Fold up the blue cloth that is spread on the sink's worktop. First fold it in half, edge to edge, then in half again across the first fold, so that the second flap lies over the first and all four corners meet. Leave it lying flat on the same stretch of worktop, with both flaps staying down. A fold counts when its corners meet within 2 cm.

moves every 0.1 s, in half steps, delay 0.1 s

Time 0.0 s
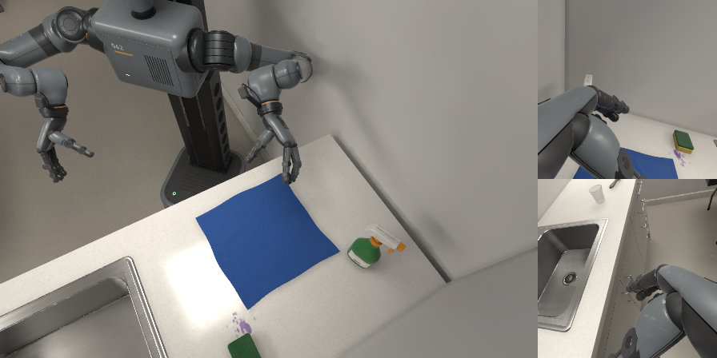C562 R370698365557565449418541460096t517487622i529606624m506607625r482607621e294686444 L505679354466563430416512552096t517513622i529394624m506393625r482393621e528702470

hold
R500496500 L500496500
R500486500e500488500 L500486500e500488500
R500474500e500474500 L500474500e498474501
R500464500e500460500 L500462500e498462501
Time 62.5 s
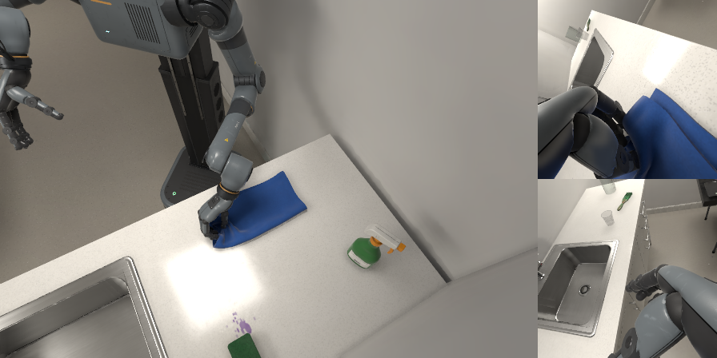C562 R370658365557565449418541460096t517487622i529606624m506607625r482607621e294646444 L467742337516593466589502546016t516470623i525435625m506442625r486439621e489699450

L504504502t501496500i500505500m500506499r500504500e495500503
L505504501t501496500i499505500m500506500r500504500e496500500
L505504501t501495500i499506500m500505500r500504500e498500501
Li499506500m500505500r500504500
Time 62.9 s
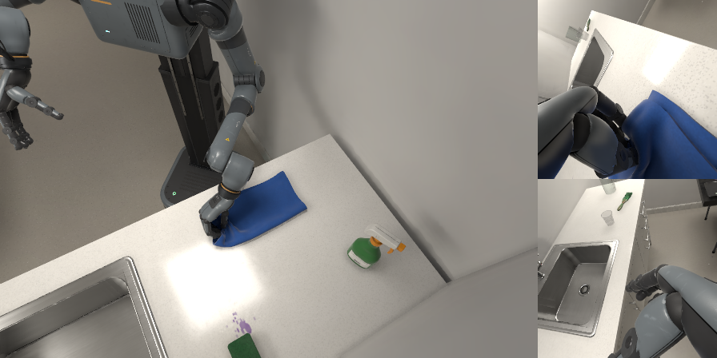C562 R370658365557565449418541460096t517487622i529606624m506607625r482607621e294646444 L468742338516593466589502546006t516467624i525440625m506448625r487444621e489699451

L504504502t500495500i499507499r500504500
L505506501t500494500i499508499r500505500
L505506501t501493500i499508499r500505500
L506504503t501498499i499508499m500503499r500505500
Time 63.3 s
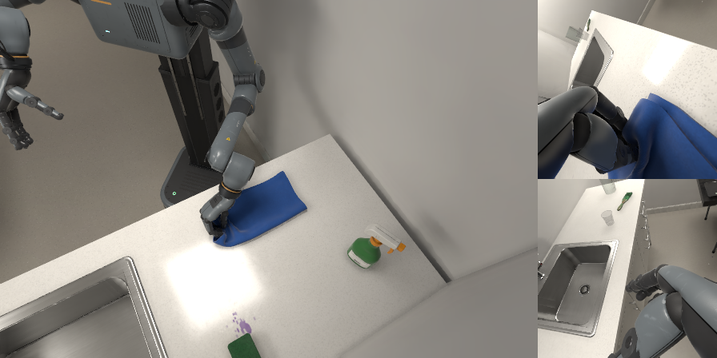C562 R370658365557565449418541460096t517487622i529606624m506607625r482607621e294646444 L468742338516593466589502546001t516465625i524444626m506450626r487449621e489699451

L510494506501500502500t501489497i499508497m500505498
L516482507t503474490i499516493m500509495
L523468512500500504500t506461482i498521490m500512493
L530456519500498507500t506458479i498522489m500512493
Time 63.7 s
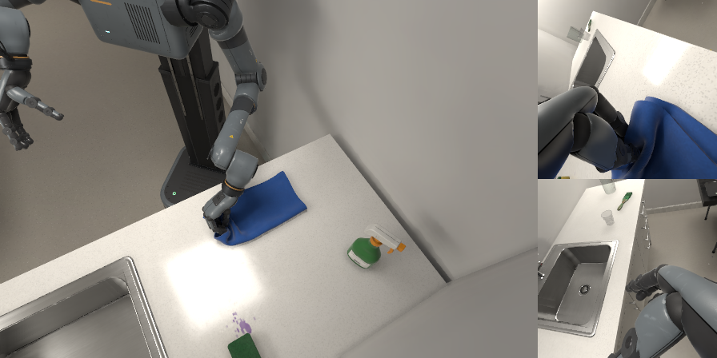C562 R370658364557565449418541460096t517487622i529606624m506607625r482607621e294646444 L471739339515593466589502546000t516464625i524449625m506452625r487453621e490698452

L541446527498498508500
L548442530498498508500i498525488
L533462520
hold
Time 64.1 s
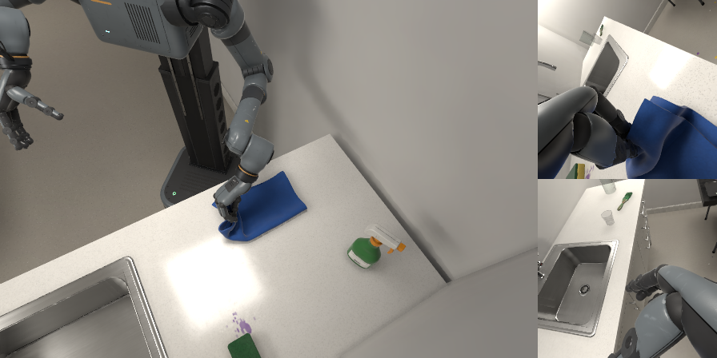C562 R370658365557565449418541460096t517487622i529606624m506607625r482607621e294646444 L479728345510593465588508547000t516459624i524446626m506457623r487453621e496695457

L499500498501500502500
hold
hold
hold
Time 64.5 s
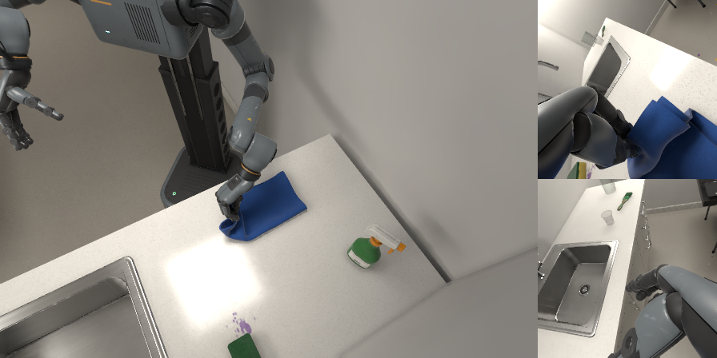C562 R370658364557565449418541460096t517487622i529606624m506607625r482607621e294646444 L480728345509594466588509547000t516459624i524446626m506456623r487453621e496695458

hold
hold
hold
hold
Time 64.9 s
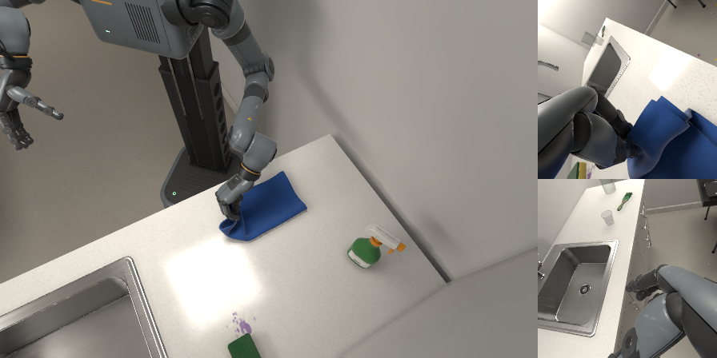C562 R370658365557565449418541460096t517487622i529606624m506607625r482607621e294646444 L480728345509593466588509547000t516459624i524446626m506456623r487453621e496695458

hold
hold
L531476517499498503500e505496513
L561454532500498507500e518486527
L576456541499498510500e522480533
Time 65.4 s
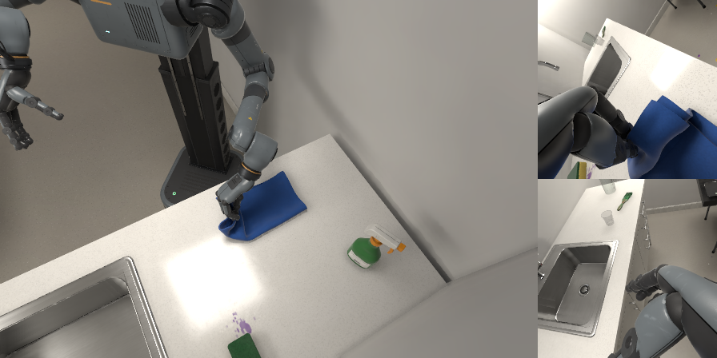C562 R370658364557565449418541460096t517487622i529606624m506607625r482607621e294646444 L482726346509594466587509548000t516459624i524446626m506456623r487453621e497695459

L579470544499498510500e520480534
L582490544500498507500e516482535
L577504543500498507500
L548508525
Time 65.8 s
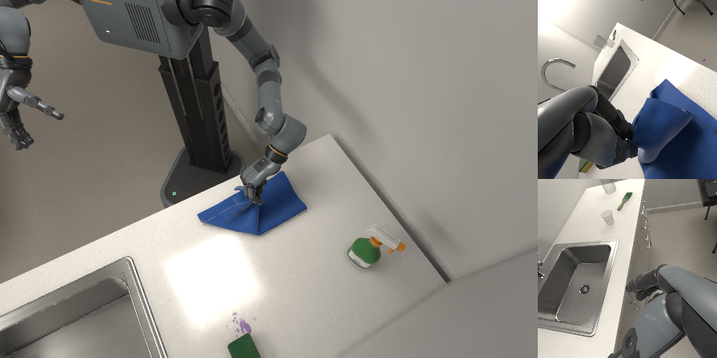C562 R370658365557565449418541460096t517487622i529606624m506607625r482607621e294646444 L498719355503594465586516549000t516459624i524446626m506456623r487453621e501691467

L517504509
hold
hold
hold
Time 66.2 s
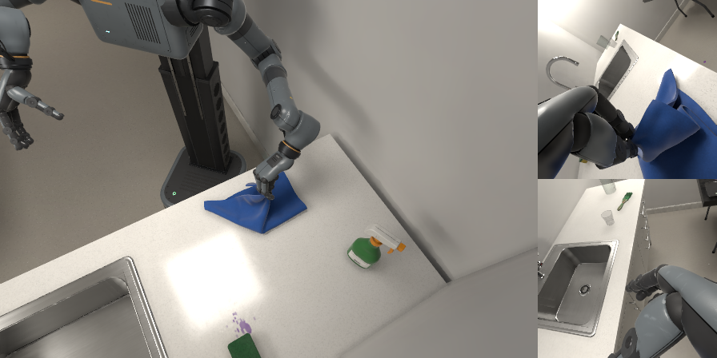C562 R370658364557565449418541460096t517487622i529606624m506607625r482607621e294646444 L505720359501594465585518549000t516459624i524446626m506456623r487453621e502689469

hold
hold
hold
hold
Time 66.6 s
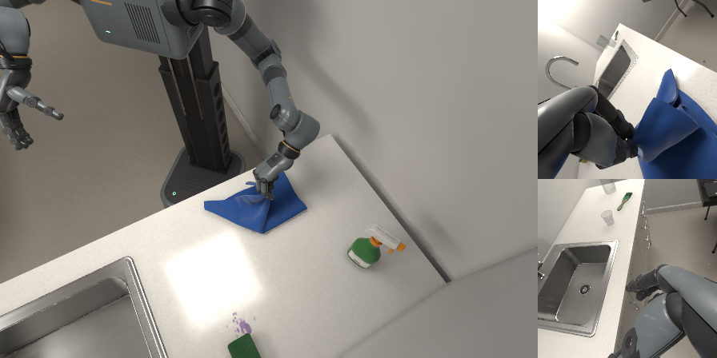C562 R370658365557565449418541460096t517487622i529606624m506607625r482607621e294646444 L504720359501594465585518549000t516459624i524446626m506456623r487453621e502689469

hold
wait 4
L487496489501500497500
L470492476501502495500
L453492463500502493500
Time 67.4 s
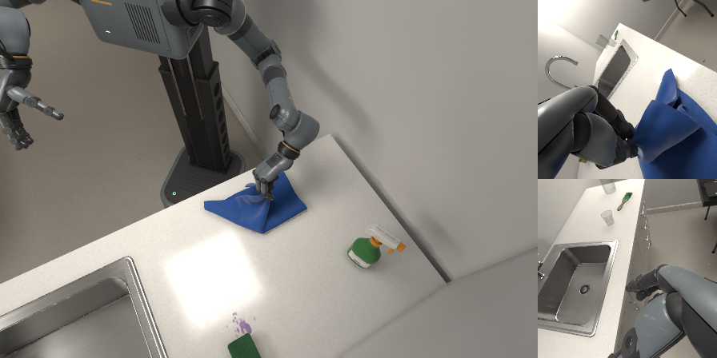C562 R370658365557565449418541460096t517487622i529606624m506607625r482607621e294646444 L504720358502594465585517549000t516459624i524446626m506456623r487453621e502690468

L441496451501502490500
L436506447500502488500
L437516449500504488500
L441528451501504490500e482518450
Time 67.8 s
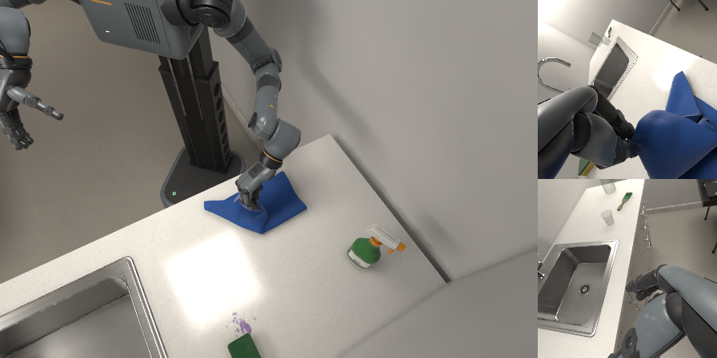C562 R370658365557565449418541460096t517487622i529606624m506607625r482607621e294646444 L492719348508594466587510548000t516459624i524446626m506456623r487453621e502692460

L443534455501502490500
L450536462501502490500
L459532471500502493500
L473526481
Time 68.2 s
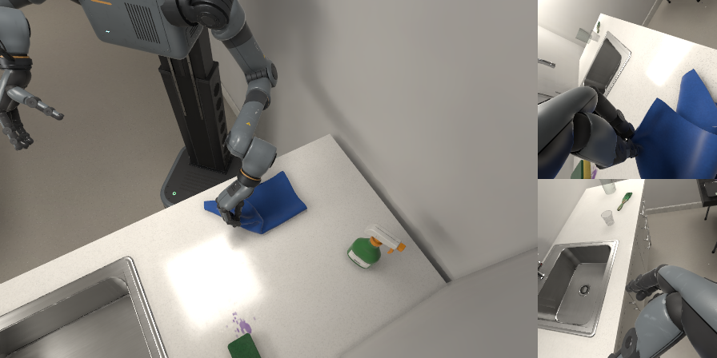C562 R370658364557565449418541460096t517487622i529606624m506607625r482607621e294646444 L480726339514593467589503546000t516459624i524446626m506456623r487453621e499695450

L484518489499500498500
L491508493
hold
hold
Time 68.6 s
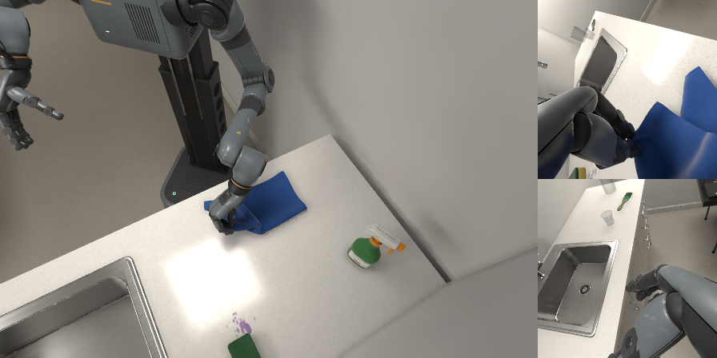C562 R370658364557565449418541460096t517487622i529606624m506607625r482607621e294646444 L476730335516593466589501546000t516459624i524446626m506456623r487453621e497696447

hold
hold
L507498491
L513498483
L523498472
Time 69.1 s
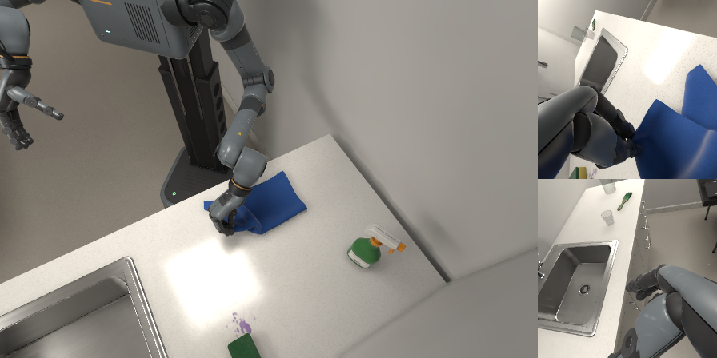C562 R370658365557565449418541460096t517487622i529606624m506607625r482607621e294646444 L477730334516593466589501546000t516459624i524446626m506456623r487453621e497696447

L528500465
L527500468
L524500474
L519500484
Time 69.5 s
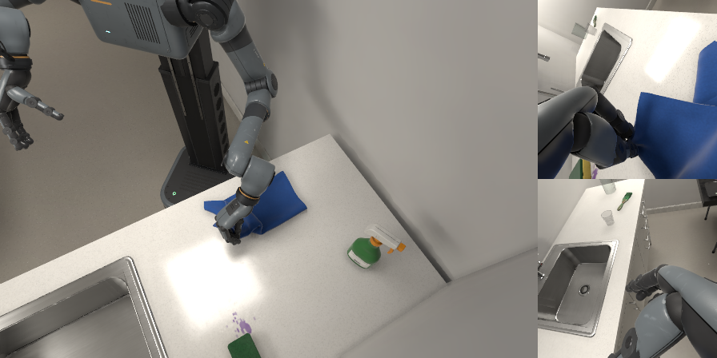C562 R370658364557565449418541460096t517487622i529606624m506607625r482607621e294646444 L482730328516593467589501546000t516459624i524446626m506456623r487453621e499695441

L513500490
L506500494
hold
L500500500
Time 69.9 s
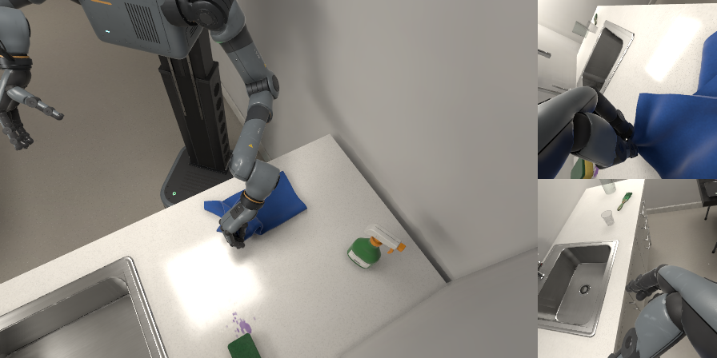C562 R370658365557565449418541460096t517487622i529606624m506607625r482607621e294646444 L485730325516593466589501546000t516459624i524446626m506456623r487453621e500694438

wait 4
L498500501
hold
hold
hold
L499500491
L498500478
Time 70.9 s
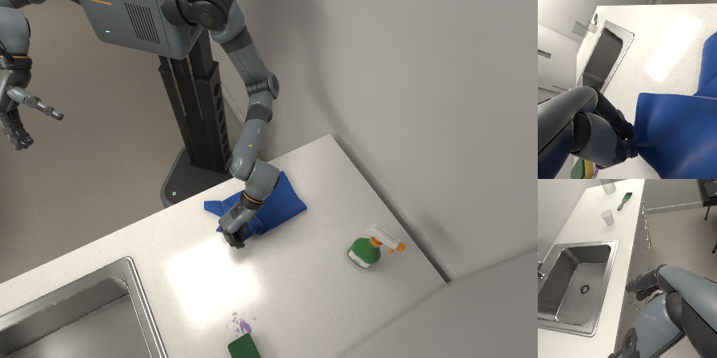C562 R370658365557565449418541460096t517487622i529606624m506607625r482607621e294646444 L485730325516593466589501546000t516459624i524446626m506456623r487453621e500695438

L496498463
L498500453
L497500448e488496449
L498502450
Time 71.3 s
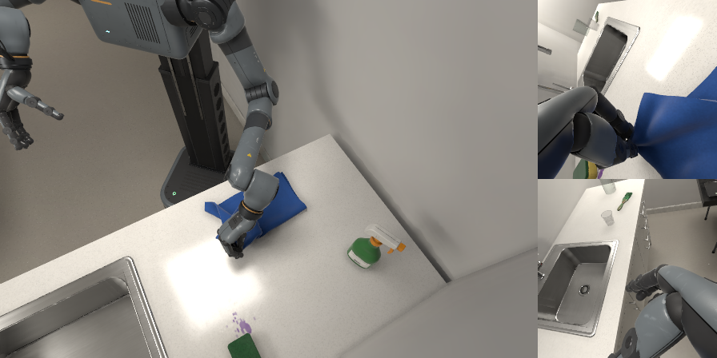C562 R370658365557565449418541460096t517487622i529606624m506607625r482607621e294646444 L484731317516593466589501546000t516459624i524446626m506456623r487453621e500694431

L500502456
L500502465
L502502476
L501502483
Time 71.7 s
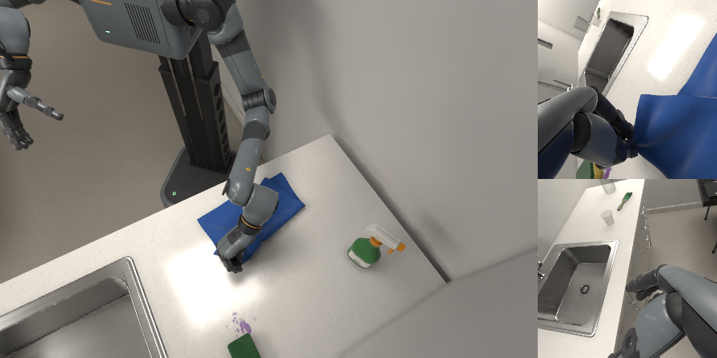C562 R370658364557565449418541460096t517487622i529606624m506607625r482607621e294646444 L484731308516593467589501546000t516459624i524446626m506456623r487453621e498692421

hold
hold
hold
hold
hold
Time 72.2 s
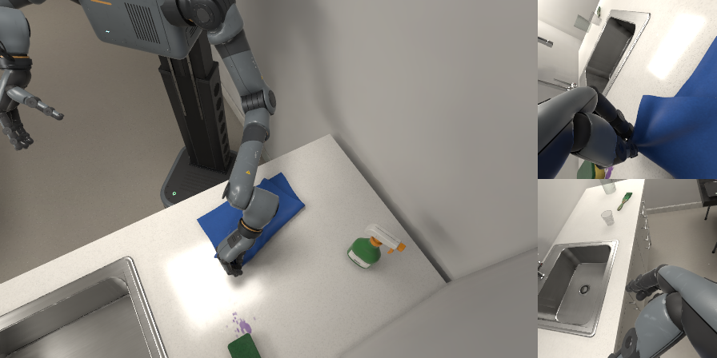C562 R370658365557565449418541460096t517487622i529606624m506607625r482607621e294646444 L484731307516593466589501546000t516459624i524446626m506456623r487453621e497692419

L491498508
L481498518
L468498533
L460496542
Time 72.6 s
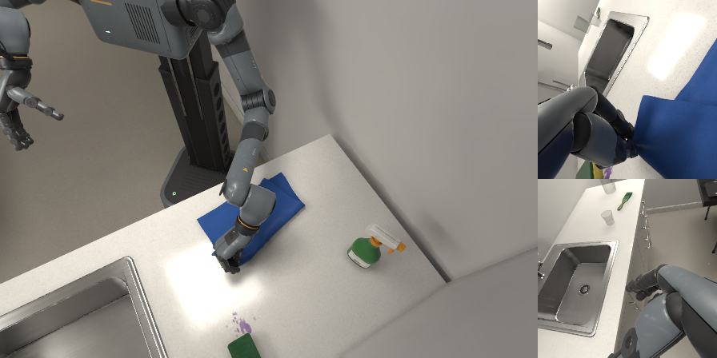C562 R370658364557565449418541460096t517487622i529606624m506607625r482607621e294646444 L481731309516593466589501546000t516459624i524446626m506456623r487453621e497693421

L459498548
L459500548
L460502547
L460504547e482514541
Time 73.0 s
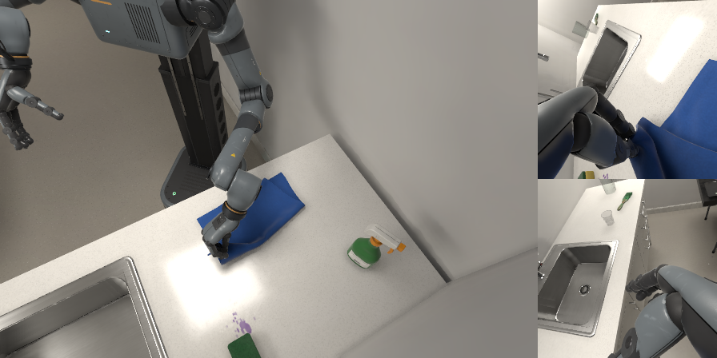C562 R370658365557565449418541460096t517487622i529606624m506607625r482607621e294646444 L472731319516593466589501546000t516459624i524446626m506456623r487453621e495696430

L466504541
L471504533
L479504524
L487504517
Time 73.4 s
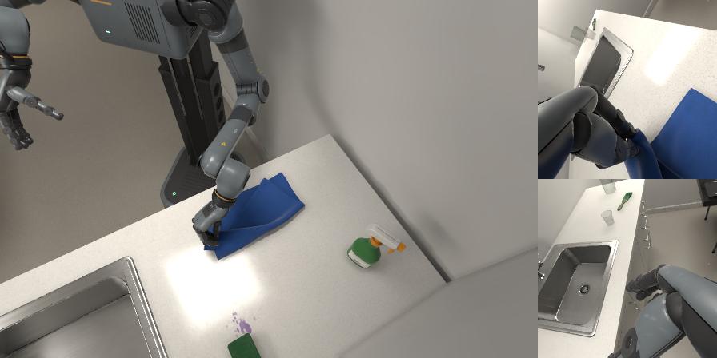C562 R370658365557565449418541460096t517487622i529606624m506607625r482607621e294646444 L465732328516593466589501546000t516459624i524446626m506456623r487453621e492698438

hold
L499500503
hold
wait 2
L510498485
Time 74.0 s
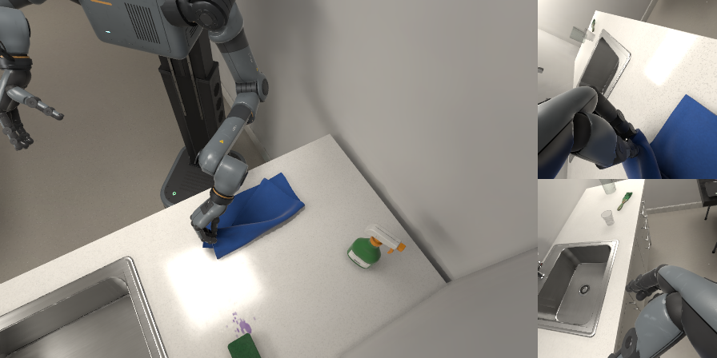C562 R370658364557565449418541460096t517487622i529606624m506607625r482607621e294646444 L464732329516593466589501546000t516459624i524446626m506456623r487453621e492698441

L519496470
L532494451
L540494439
L543494431
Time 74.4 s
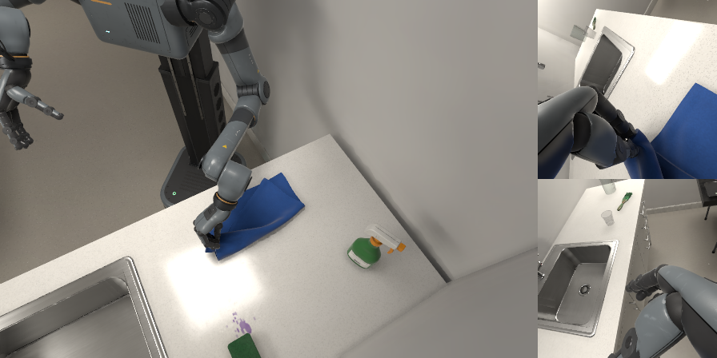C562 R370658365557565449418541460096t517487622i529606624m506607625r482607621e294646444 L468731323516593466589501546000t516459624i524446626m506456623r487453621e493697435

L541498432
L532500439
L519502449
L505504465e489492465
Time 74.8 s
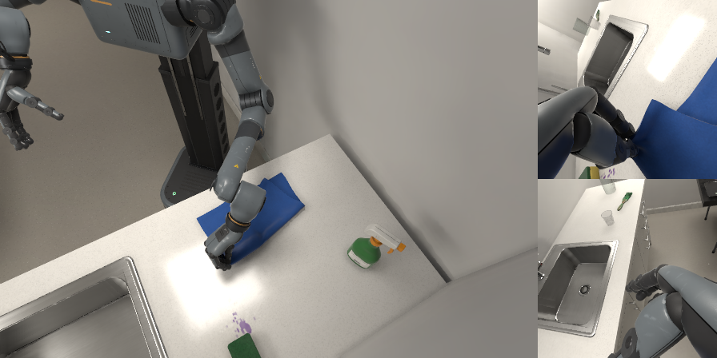C562 R370658364557565449418541460096t517487622i529606624m506607625r482607621e294646444 L476731309516593467589501546000t516459624i524446626m506456623r487453621e496693421

L496506477
L494504490
hold
hold
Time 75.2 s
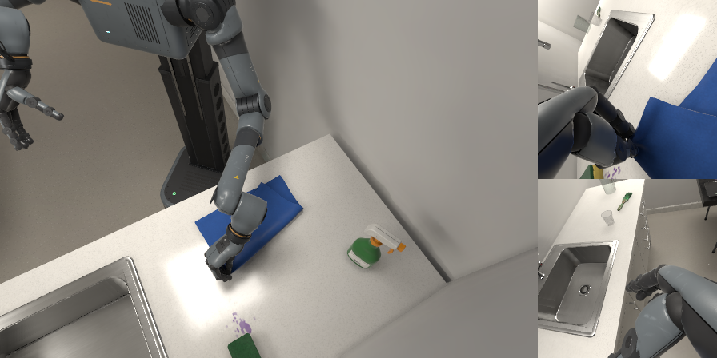C562 R370658364557565449418541460096t517487622i529606624m506607625r482607621e294646444 L477732303516593467589501546000t516459624i524446626m506456623r487453621e494692416

hold
hold
L500514500
L501528502
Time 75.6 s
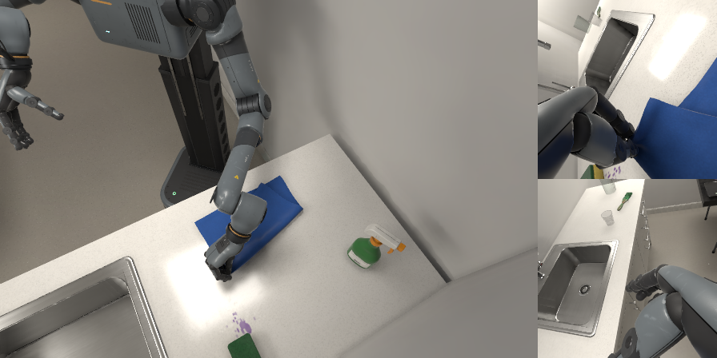C562 R370658365557565449418541460096t517487622i529606624m506607625r482607621e294646444 L477732303516593466589501546000t516459624i524446626m506456623r487453621e494692416

L501532502
L503528501
L503520501
L501512502
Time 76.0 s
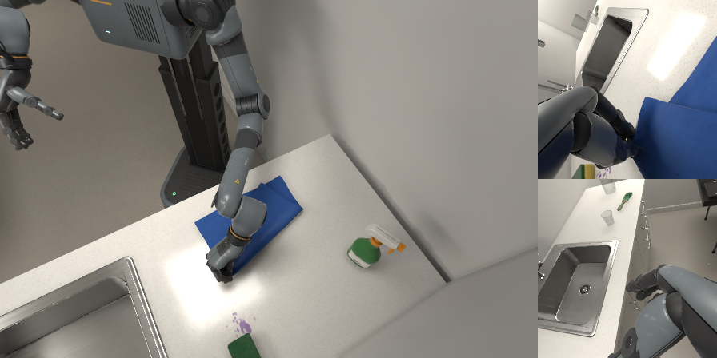C562 R370658364557565449418541460096t517487622i529606624m506607625r482607621e294646444 L477738303516593466589501546000t516459624i524446626m506456623r487453621e493692416

hold
hold
hold
Lt505469484i498521490m500503497r500497501
Lt502492496i500501499m500487502r499488501
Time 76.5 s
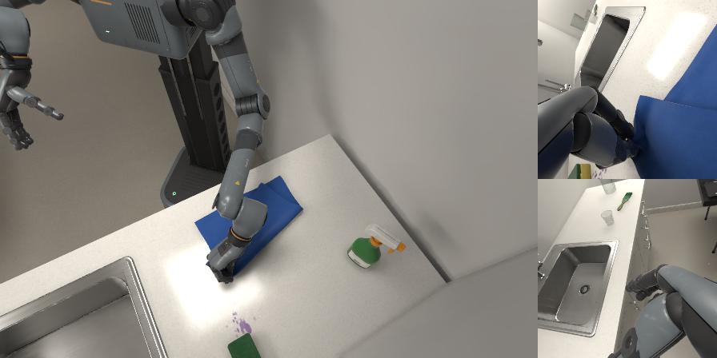C562 R370658365557565449418541460096t517487622i529606624m506607625r482607621e294646444 L477739304516593466589501546000t516459624i524446626m506456623r487453621e493693417

Lt501518500i502482499m500469504r497472501
Lt501527501i502477499m500466502r497470500
Lt501533500i502478498m500474500r498479499
Lt500518500i501486499r499490499
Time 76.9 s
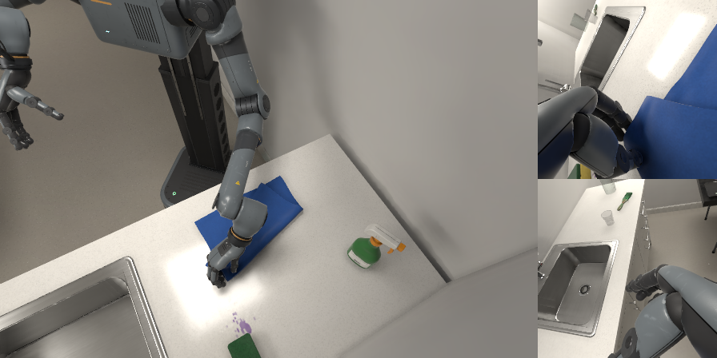C562 R370658364557565449418541460096t517487622i529606624m506607625r482607621e294646444 L477739304516593466589501546034t517477624i526427625m506426626r485425622e493693417

Lt500507499i501495499
Li500499500m500499500
Lt500499500
L501496502
L501492502500498500500
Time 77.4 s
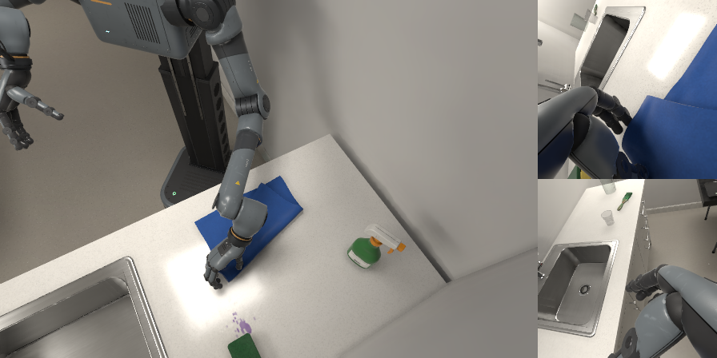C562 R370658364557565449418541460096t517487622i529606624m506607625r482607621e294646444 L477739304516593466589501546053t517488623i527419625m506419624r484419621e493693417

L501484502501496502500
L497480502499490503500
L498478504499484503500
L497480506500478504500
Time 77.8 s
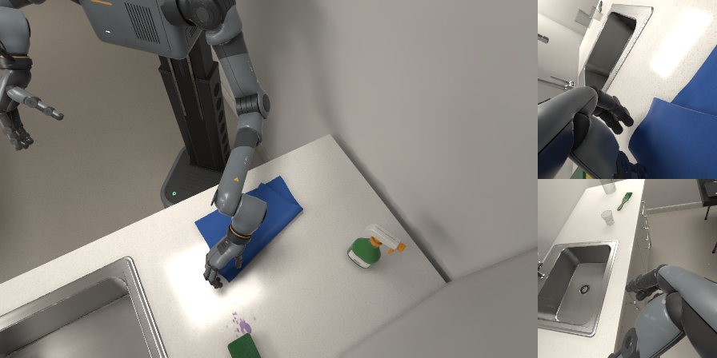C562 R370658364557565449418541460096t517487622i529606624m506607625r482607621e294646444 L477736304517593467586502550052t517488623i527419625m506419624r484419621e493693417

L496482509500470507500
L493484509501464509500
L493484509500462507500
L496486509500464507500
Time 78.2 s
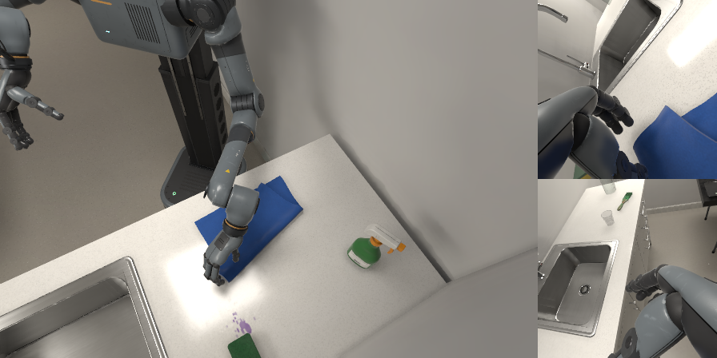C562 R370658365557565449418541460096t517487622i529606624m506607625r482607621e294646444 L476732306519594472572507569052t517488623i527419625m506419624r484419621e489696422

L496490509498464508500e453516519
L495490508498464508500e459514517
L493492509500462507500e484508516
L494494510500462507500e504502514
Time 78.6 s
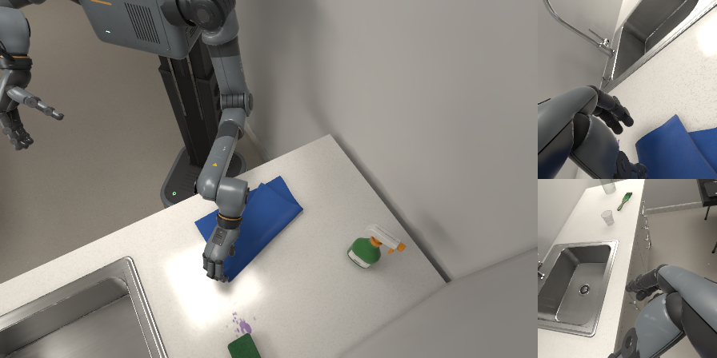C562 R370658365557565449418541460096t517487622i529606624m506607625r482607621e294646444 L475730308520595476550511586052t517488623i527419625m506419624r484419621e480699426

L496494509500464507500e507500512
L495494508500464507500e498502508
L495494508501464509500e494504506
L493496509501464509500e500502504
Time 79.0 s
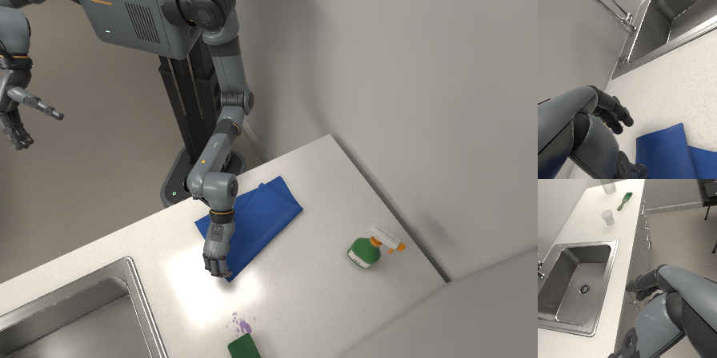C562 R370658365557565449418541460096t517487622i529606624m506607625r482607621e294646444 L474729310520596482524513596052t517488623i527419625m506419624r484419621e480700429

L495496508500464507500e501500502
L497496506500462507500e497500499
L495498508499462510500e495500496
L495498508499464510500e497500495
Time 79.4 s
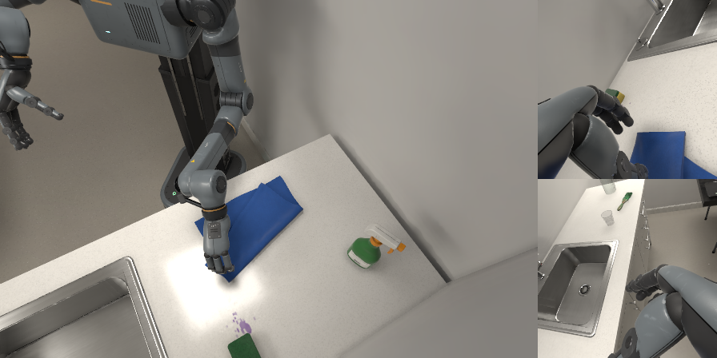C562 R370658365557565449418541460096t517487622i529606624m506607625r482607621e294646444 L473728312519597487496514599052t517488623i527419625m506419624r484419621e480700429

L495498508500464507500e498498492
L497498506500464507500e500496488
L497498506500464507500e501496486
L497498506501462509500
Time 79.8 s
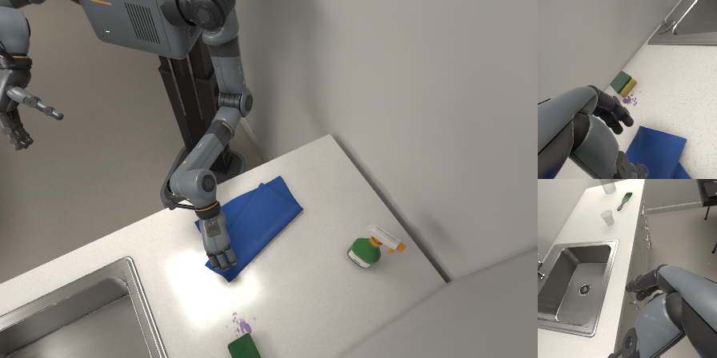C562 R370658364557565449418541460096t517487622i529606624m506607625r482607621e294646444 L472727313515598491468514594052t517488623i527419625m506419624r484419621e479700427

L497498506501462509500e492498482
L497500506501464509500e498496480
L500500507500464507500e492496482
L497502506500464507500e493494481
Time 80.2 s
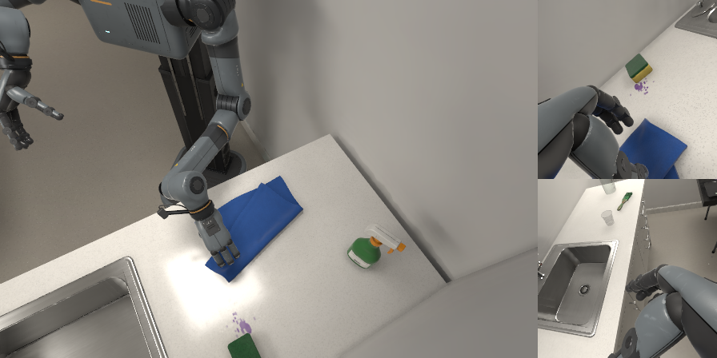C562 R370658364557565449418541460096t517487622i529606624m506607625r482607621e294646444 L472727315511599494443511581052t517488623i527419625m506419624r484419621e478699424

L497502506500464507500
L499502505500466507500e489496478
L498502504501472506500e498494478
L500502500500478504500e505494481
